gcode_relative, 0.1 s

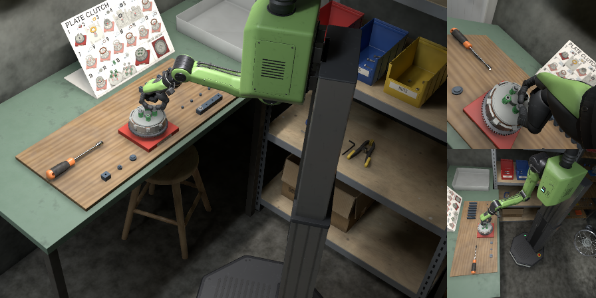R 458 -233 965, 0 0 -100, 97 -23 0, 0, tips 13 36 107, 24 54 109, 6 43 71, -10 41 62. Base. Camera -66 1304 2317, 13 -71 -69, -98 -21 4

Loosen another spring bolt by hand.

M100 (thumb) -3.0 -4.8 1.1
M100 (index) 2.7 4.7 1.4
